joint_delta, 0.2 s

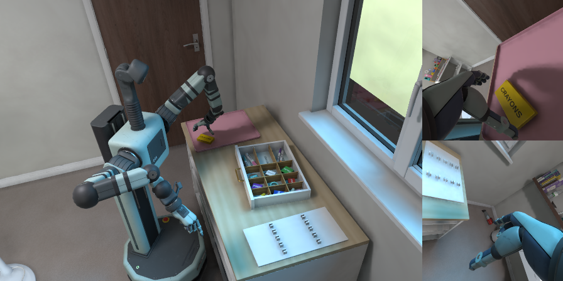R joints 160 64 38 129 72 7 -20, 440 -332 992, 1 0 -100, 97 -25 1, 61, tips 13 -11 103, 12 90 104, 5 37 62, -8 34 55. L joints 139 33 -38 125 29 -23 114, 146 494 811, 0 0 -100, 99 -17 0, 81, tips 13 21 97, 17 -99 97, 4 -101 98, -10 -103 94. Torso joints 670. Base. Camera 886 -1030 2025, -33 72 -60, 93 36 -9

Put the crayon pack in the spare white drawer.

R500500500500500500500499t500500500i500500500m500500500r500501500 L445530535473496523515500t500503499i500500501m500501501r500503502 B500500500
